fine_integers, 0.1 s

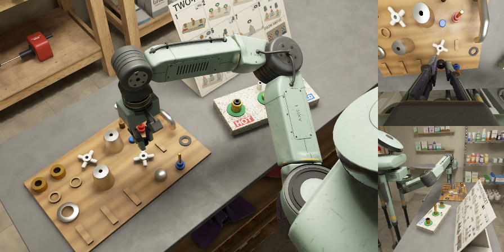R 640 92 136, 1 0 -100, -22 -98 0, 18. Base. Camera 172 435 943, 40 -44 -80, -75 -66 -1
64023,9197,13560,-31200,3479,-110,1806,0,0,0

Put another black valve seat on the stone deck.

61573,4110,13660,-31279,3349,-17,1074,-6,-12,0
